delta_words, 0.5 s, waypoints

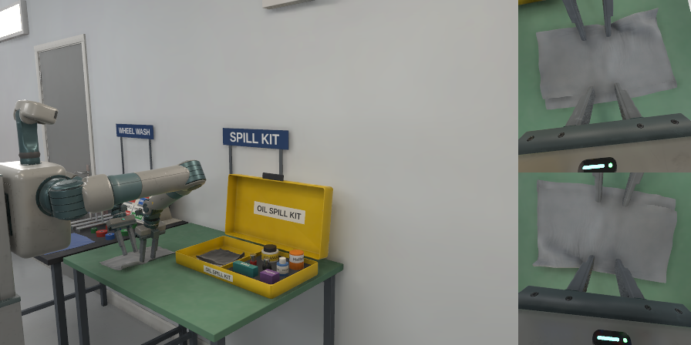R -511 681 1843, -19 96 18, 67 0 74, 46. L -617 680 1933, 32 91 -28, -67 0 -74, 44. Base. Camera 697, 0 16 99, 100 1 0

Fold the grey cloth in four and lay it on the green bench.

R down 4 near 1 tipaway 0 close 9 L down 3 tipaway 0 close 5 B500500500
